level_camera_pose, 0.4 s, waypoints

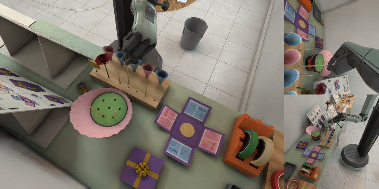R -31 395 332, -57 76 -31, 31 -15 -94, 0, tips 19 45 149, 22 64 150, 8 53 81, -13 50 72. Camera 1369, 3 89 46, 100 -4 0
R492599333443576469531485406000t500500500i500500500m500500500r500500500

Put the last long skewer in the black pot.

R486586330447580471526483405000t501506498i501495498
